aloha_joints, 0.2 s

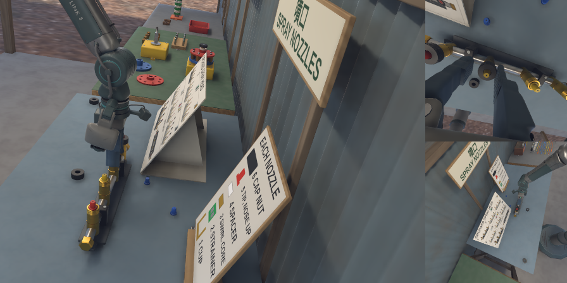R joints 23 63 81 -1 35 169, 614 -256 917, 0 -1 -100, -20 -98 1, 44. Torso joints 373. Base. Camera 580 -1077 1460, 29 83 -48, 96 -24 16
[0.409, 1.098, 1.417, -0.019, 0.615, 2.947, 0.49, 0.373, 0.000, 0.000, 0.000]

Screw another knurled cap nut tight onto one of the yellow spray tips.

[0.410, 1.101, 1.409, -0.017, 0.621, 2.893, 0.49, 0.373, 0.000, 0.000, 0.000]
